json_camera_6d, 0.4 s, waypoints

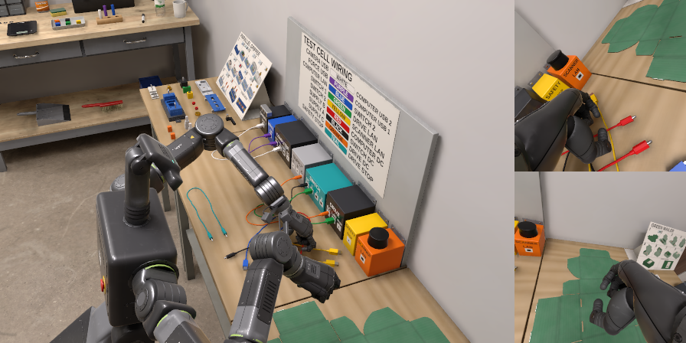R 144 284 1201, 5 63 78, 99 9 -13, 8, tips 18 30 107, 18 64 108, 7 43 74, -10 41 66, -22 39 60. L 129 249 1563, -2 86 51, -97 -15 20, 11, tips 18 -29 107, 18 -65 108, 6 -43 75, -10 -40 67, -21 -39 59. Base. Camera 1183, 0 -81 -59
{"right": {"position": [0.144, 0.284, 1.201], "rotation": [0.155, -0.773, 0.615, 0.987, 0.092, -0.132], "gripper": 0.008, "thumb": [0.018, 0.030, 0.107], "index": [0.018, 0.064, 0.108], "middle": [0.007, 0.043, 0.074], "ring": [-0.010, 0.041, 0.066], "little": [-0.022, 0.039, 0.060]}, "left": {"position": [0.129, 0.249, 1.563], "rotation": [-0.251, 0.490, -0.835, -0.968, -0.148, 0.204], "gripper": 0.011, "thumb": [0.018, -0.029, 0.107], "index": [0.018, -0.065, 0.108], "middle": [0.006, -0.043, 0.075], "ring": [-0.010, -0.040, 0.067], "little": [-0.021, -0.039, 0.059]}, "base": [0.000, 0.000, 0.000]}

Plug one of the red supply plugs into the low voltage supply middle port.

{"right": {"position": [0.143, 0.284, 1.201], "rotation": [0.155, -0.773, 0.616, 0.987, 0.092, -0.133], "gripper": 0.008, "thumb": [0.018, 0.030, 0.107], "index": [0.018, 0.064, 0.108], "middle": [0.007, 0.043, 0.075], "ring": [-0.010, 0.040, 0.065], "little": [-0.021, 0.039, 0.059]}, "left": {"position": [0.129, 0.253, 1.559], "rotation": [-0.283, 0.485, -0.827, -0.959, -0.163, 0.232], "gripper": 0.010, "thumb": [0.018, -0.028, 0.107], "index": [0.018, -0.065, 0.108], "middle": [0.007, -0.044, 0.074], "ring": [-0.010, -0.040, 0.066], "little": [-0.021, -0.039, 0.059]}, "base": [0.000, 0.000, 0.000]}
